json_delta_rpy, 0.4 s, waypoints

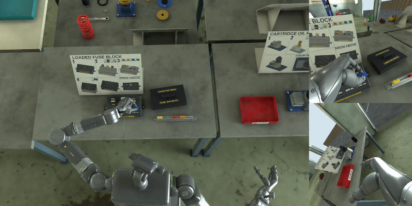R 174 -648 187, 95 20 -24, 12 -95 -30, 96, tips 15 -12 123, 21 106 124, 4 106 125, -13 107 122, -28 104 102. L 501 81 121, 4 -54 -84, -100 -8 0, 0, tips 15 -37 124, 16 -56 125, 7 -45 63, -10 -42 56, -22 -42 51. Base. Camera -64 -101 1783, 34 4 -94, 6 -100 -2

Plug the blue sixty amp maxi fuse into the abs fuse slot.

{"right": {"position": {"x": -0.5, "y": 0.4, "z": 0.1}, "rotation": {"roll": 0.0, "pitch": 0.0, "yaw": -0.1}, "ring": {"ring_x": 0.0, "ring_y": -0.1, "ring_z": 0.0}}, "left": {"position": {"x": 2.5, "y": 79.4, "z": -11.2}, "rotation": {"roll": 0.1, "pitch": 0.2, "yaw": -0.1}, "thumb": {"thumb_x": 1.7, "thumb_y": -14.7, "thumb_z": -5.0}, "index": {"index_x": 3.1, "index_y": 14.1, "index_z": -5.3}, "middle": {"middle_x": 0.0, "middle_y": 0.0, "middle_z": -0.2}, "ring": {"ring_x": -0.5, "ring_y": 0.5, "ring_z": 0.7}, "little": {"little_x": 0.3, "little_y": 0.0, "little_z": -0.1}}, "base": {"forward": -0.1, "left": -0.1, "turn_left": 0.0}}
